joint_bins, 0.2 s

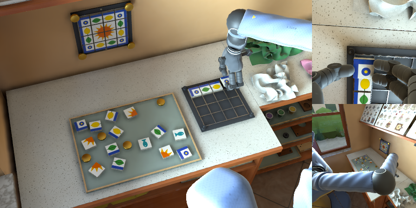R joints 120 44 -132 94 -69 19 -44, 813 -405 36, 0 0 -100, -100 0 0, 35, tips 0 -30 159, 15 28 161, -15 27 161. Torso joints 552. Base. Camera -117 233 1358, 55 -19 -81, -31 -95 1

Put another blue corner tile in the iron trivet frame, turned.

126 127 128 127 128 128 127 34 128 128 128 128 128 128 128 128 128 128 128 128 128
